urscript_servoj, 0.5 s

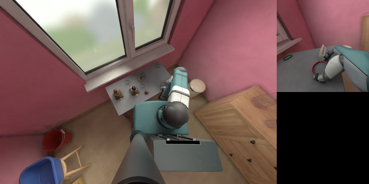R joints 22 105 94 -83 69, 492 -132 11, 79 29 -54, 35 -94 0, 35, tips 16 12 125, 16 80 125, 6 44 72. Torso joints 818. Camera -4 173 1023, 36 0 -93, 1 -100 0
servoj([0.3788, 1.8273, 1.6440, -1.4547, 1.2000])
rq_move(163)
set_thumb([0.016, 0.012, 0.125])
set_index([0.016, 0.080, 0.125])
set_middle([0.006, 0.044, 0.072])
set_torso([0.818])

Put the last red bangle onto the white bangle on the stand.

servoj([0.3771, 1.7844, 1.7043, -1.4710, 1.1984])
rq_move(162)
set_thumb([0.015, 0.012, 0.125])
set_index([0.015, 0.080, 0.125])
set_middle([0.006, 0.044, 0.070])
